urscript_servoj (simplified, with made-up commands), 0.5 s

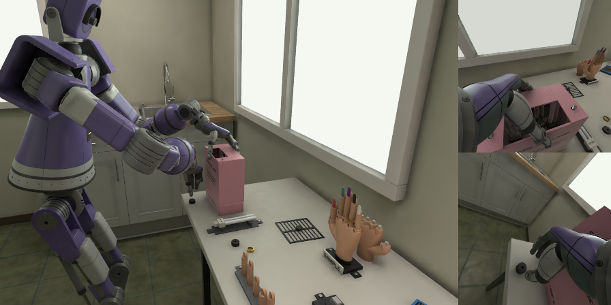R joints 67 28 -96 94 51 -33 5, 384 51 60, 5 4 -100, 31 95 5, 36, tips 15 21 124, 24 72 125, 6 72 125, -10 40 65. L joints 37 18 -31 107 20 -73 58, 507 24 209, 8 -50 -86, -99 -16 0, 96, tips 15 10 123, 21 -105 124, 3 -102 126, -13 -102 122. Torso joints 525. Base. Camera 336 -1073 607, 16 93 -33, 99 -17 0
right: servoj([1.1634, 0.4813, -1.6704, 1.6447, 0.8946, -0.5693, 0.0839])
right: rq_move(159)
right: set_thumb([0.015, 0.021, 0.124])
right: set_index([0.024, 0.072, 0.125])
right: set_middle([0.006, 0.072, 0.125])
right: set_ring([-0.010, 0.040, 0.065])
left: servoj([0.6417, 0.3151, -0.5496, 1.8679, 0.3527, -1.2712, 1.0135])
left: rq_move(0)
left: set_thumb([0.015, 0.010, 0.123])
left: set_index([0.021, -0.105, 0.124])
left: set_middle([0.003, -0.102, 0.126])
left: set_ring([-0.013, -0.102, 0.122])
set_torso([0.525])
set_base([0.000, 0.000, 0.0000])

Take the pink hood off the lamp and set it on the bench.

right: servoj([0.6780, 0.5597, -1.2523, 1.9221, -0.0147, -0.7663, 0.6766])
right: set_ring([-0.010, 0.041, 0.065])
left: servoj([0.6431, 0.3135, -0.5504, 1.8650, 0.3509, -1.2728, 1.0143])
left: rq_move(31)
left: set_thumb([0.016, -0.029, 0.127])
left: set_index([0.020, -0.083, 0.129])
left: set_middle([0.005, -0.087, 0.125])
left: set_ring([-0.012, -0.098, 0.123])
set_base([0.000, 0.000, -0.0001])
